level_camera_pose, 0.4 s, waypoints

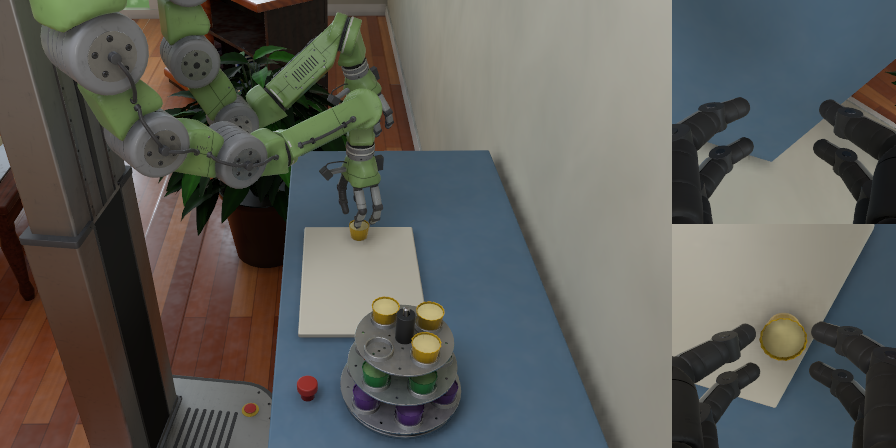R 51 844 1233, 0 100 0, -41 0 91, 43, tips 18 -29 146, 18 29 146, -18 29 146, -18 -29 147. L 92 747 1486, 29 94 18, -53 0 85, 54, tips 19 35 146, 18 -35 147, -18 -34 146, -18 34 146. Base. Camera 919, 0 58 82, 100 0 0
R513711558500600500459500591043t500500500i500500500m500500500r500500500 L523687622529594518447500585054t500500500i500500500m500500500r500500500 B500500500

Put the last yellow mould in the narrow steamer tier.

R513719558500600500459500591043t501499500m500501500r500499500 L523687621i500501500
